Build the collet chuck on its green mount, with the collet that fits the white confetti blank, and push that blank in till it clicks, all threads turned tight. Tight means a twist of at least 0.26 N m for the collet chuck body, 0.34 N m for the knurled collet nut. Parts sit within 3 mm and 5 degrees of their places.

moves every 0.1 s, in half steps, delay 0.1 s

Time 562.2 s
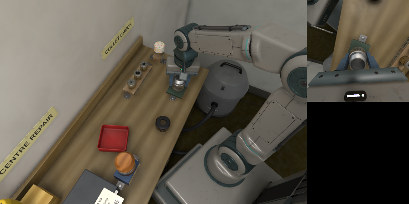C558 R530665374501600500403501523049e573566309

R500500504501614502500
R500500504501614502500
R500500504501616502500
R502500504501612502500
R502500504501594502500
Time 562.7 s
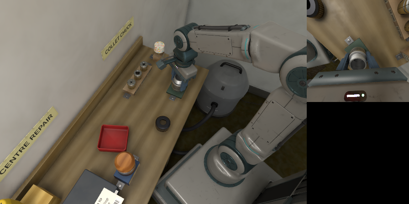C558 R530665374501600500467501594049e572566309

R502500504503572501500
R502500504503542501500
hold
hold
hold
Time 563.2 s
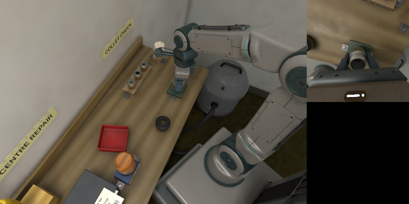C558 R530665374500600499510500599049e572566309

R500500500500500500500
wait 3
R501500502502484499513
R502500504503462501500
R502500504503430501500
R502498499500402500500
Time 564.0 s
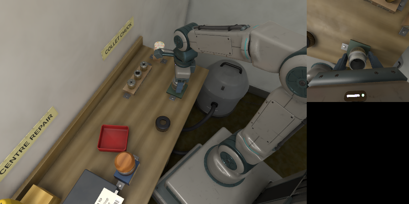C558 R530665375500600500493500600062e573566309

R500498500499386498500
R500500500500382500500
R500502500500382500500
R500500500500382500500
R500500500502382499500
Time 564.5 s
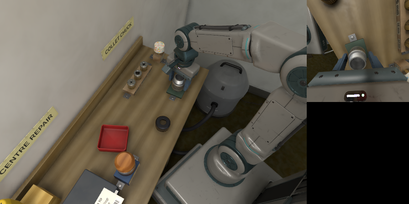C558 R530665375500600500413500548062e573566309

R500500500502382499500
R500500500500382500500
R500500500500382500500
R500500500500382500500
R500498500502382499500
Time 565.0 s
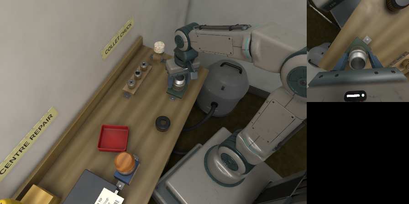C558 R530665375499600500414499449062e573566309

R500500500502382499500
R500500500502382499500
R500500500499382498500
R500500500499382498500
R500500500500382500500
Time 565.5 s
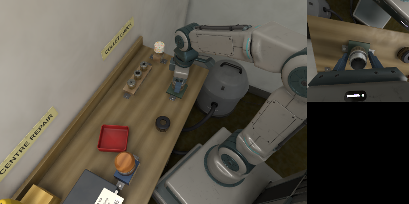C558 R530665375500600500500500400062e573566310

R502500499500382500500
R500500500502382499500
R500500500502382499500
R500500500500382500500
R501500502500386500500
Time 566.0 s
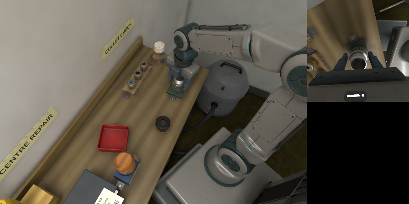C558 R530665375500600500586500449062e573566310

R500500500500402500500
R500500500500426500500
R500500500500458500500
hold
hold
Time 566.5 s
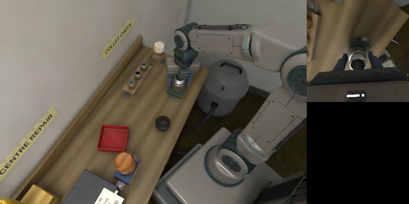C558 R530665375500600500599500511062e573566310

hold
R502500499500516500460
R502500499500536500460
R500500500500568500460
R500500500500596500490
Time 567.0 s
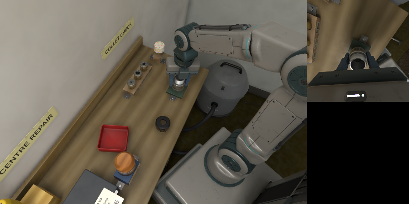C558 R530665375500600500600500495049e573566310

R500500500500612500490
R500500500500616500490
R500500500500616500500
R498500501500616500500
R498500501500616500500
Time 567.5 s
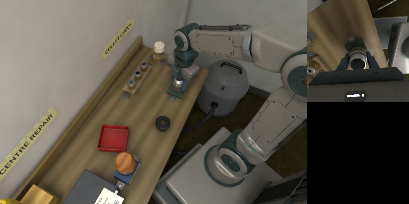C558 R530665375500600500551500414049e573566309

R498500501499614503500
R499500503499614503500
R499500503501616502500
R499500503501616502500
R499500503501616502500
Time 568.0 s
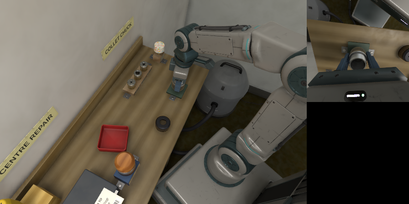C558 R530665374500600500454500411049e573566309

R499500503501616502500
R500500504501616502500
R500500504501616502500
R500500504501616502500
R500500504501616502500
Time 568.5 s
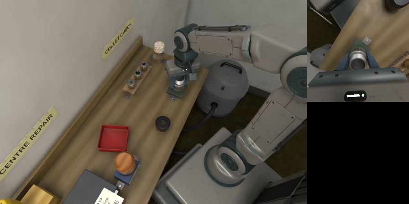C558 R530665374501600500400501492049e573566309

R500500504501616502500
R500500504501616502500
R502500504501612502500
R502500504501596502500
R502500504501578502500
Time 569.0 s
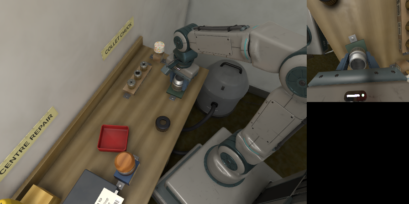C558 R530665374500600500437500577050e573566309

R501500502500570500500
R499500503501562502500
R499500503501552502500
R499500503500544500500
R499500503502528499500
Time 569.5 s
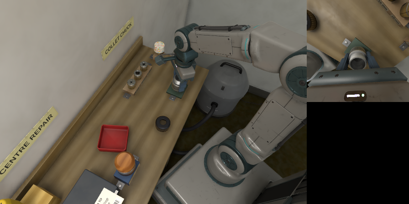C558 R530665375500600500478500597050e572566309

hold
hold
R499500503501508502513
hold
hold
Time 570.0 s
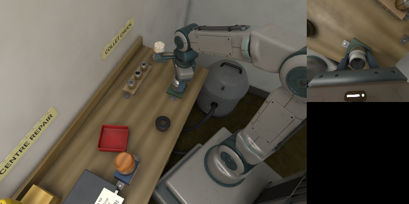C558 R530665375500600500485500599049e573566309

hold
hold
R498500501
R499496498
R500482500
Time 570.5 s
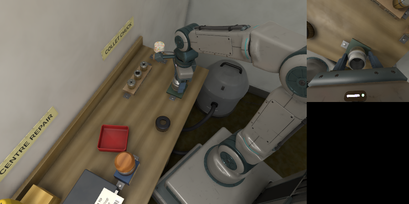C558 R530665375500600500487500599062e573566309

R500462500
R500434500
R493416503500494500500
R471426519500468500500
R446454536500438500500
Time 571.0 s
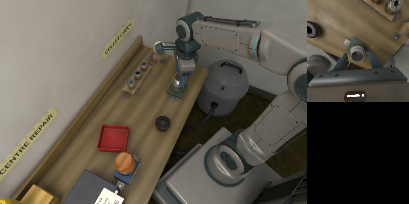C558 R529651375500600500484500599062e575566306

R428488550499412498500
R424510552499398498500
R422522553500392500500
R424526552501392502500
R426526551501394502500
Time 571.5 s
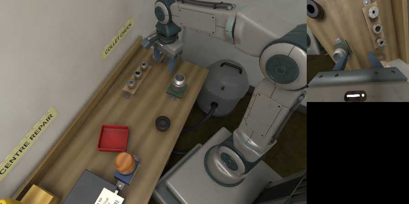C558 R511650388500600500417500556062e562568323

R429526548503400501500
R441520540503428501500
R458514529500460500500
R478506516500484500500
hold
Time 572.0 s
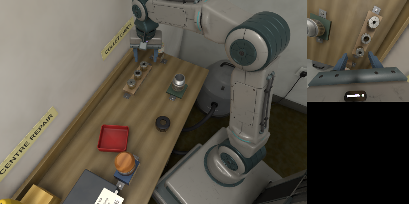C558 R496655398500600500400500496062e552573335

hold
hold
R500520500
R499536503
R499544503
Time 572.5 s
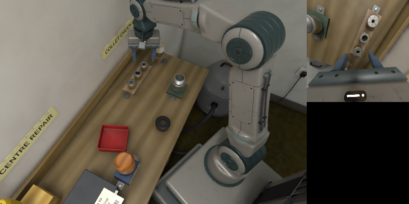C558 R496658398500600500400500495062e552574335

R501538502
R500522500
hold
hold
hold
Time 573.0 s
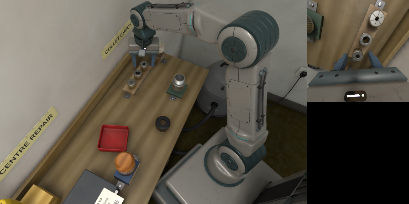C558 R496664398500600500400500496062e551574337

R500500500500500500460
R500500500500500500460
R500500500500500500460
R500500500500500500490
R500492500500500500490
R500476500500500500490
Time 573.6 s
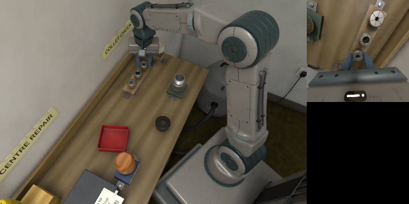C558 R496664398500600500400500496033e551574337

R507454497500494500500
R520436487500484500500
R534432477500460500500
R545446468500430500500
R552462465500406500500
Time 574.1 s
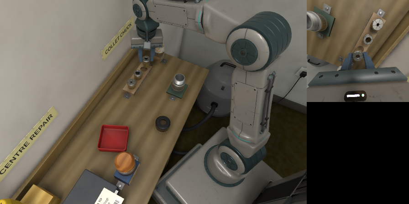C558 R500651395500600500403500476033e558571329

R554472464500398500500
R554476464502396499500
R554478464502396499500
R553480462502396499500
R553482462499396498500
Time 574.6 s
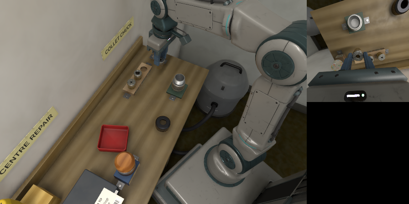C558 R514645386499600500457500409033e568567316

R554486464499396498500
R554486464499396498500
R550488465502412499500
R542492471502442499500
R529496481500470500500
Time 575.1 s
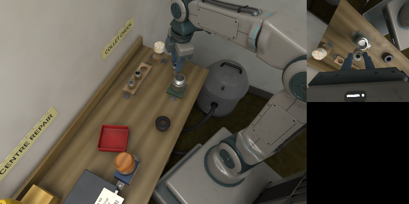C558 R527642377500600500539500408033e575566303

R514498492
hold
hold
R500518500
R502538499
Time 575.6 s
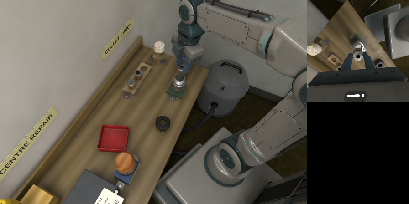C558 R530641375500600500546500411033e576566302

R502546499
R502540499
R500532500
R500526500
hold
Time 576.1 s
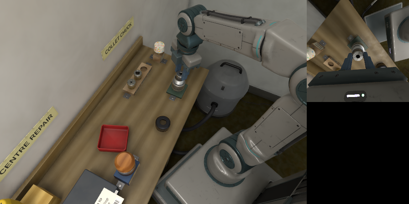C558 R530652375500600500546500411033e575566304

R500504500
hold
hold
R500500500500500500540
hold
hold
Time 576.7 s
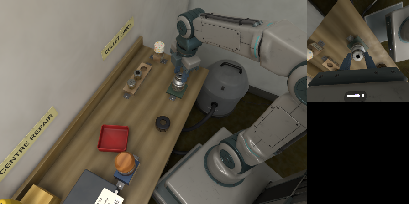C558 R530653375500600500546500411069e575566304

hold
R500490500
R500474500
R495462483500492500500
R483460455500480500500
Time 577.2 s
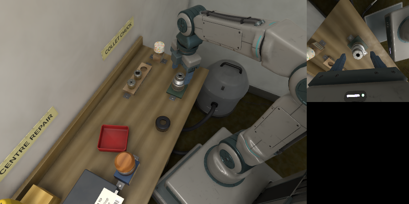C558 R530648374500600500547500412073e575566302

R473478427500464500500
R466510410500448500500
R463536403500440500500
R462546401500438500500
R464544405500440500500
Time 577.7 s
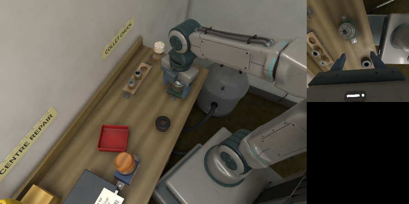C558 R521651352500600500580500440073e582567293

R465544408500442500500e511502485
R469538422500456500500e505502491
R477528440500474500500
R487516464498488501500
R494506485
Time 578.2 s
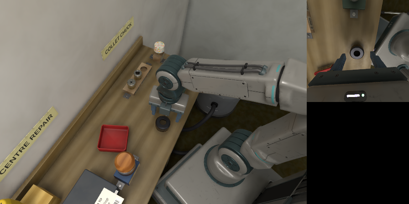C558 R515660334500600500595500470073e584567291

R498502496
hold
hold
R499512503
R495528504
R495542504
